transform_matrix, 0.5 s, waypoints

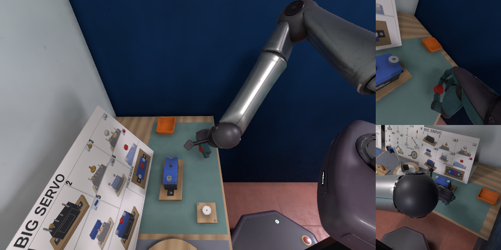R 486 11 60, 2 0 -100, 83 -56 2, 10, tips 18 30 106, 18 64 109, 7 45 62, -10 43 56, -22 42 51. Base. Camera 257 384 616, 46 -57 -69, -79 -61 -3
matrix: 0.562 0.827 0.019 0.486 0.827 -0.562 -0.001 0.011 0.009 0.016 -1.000 0.060; gripper: 0.010; thumb: 0.018 0.030 0.106; index: 0.018 0.064 0.109; middle: 0.007 0.045 0.062; ring: -0.010 0.043 0.056; little: -0.022 0.042 0.051
base: 0.000 0.000 0.000

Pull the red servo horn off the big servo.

matrix: 0.781 0.625 0.012 0.484 0.625 -0.780 -0.021 0.011 -0.004 0.024 -1.000 -0.004; gripper: 0.000; thumb: 0.018 0.035 0.104; index: 0.020 0.055 0.105; ring: -0.011 0.043 0.057
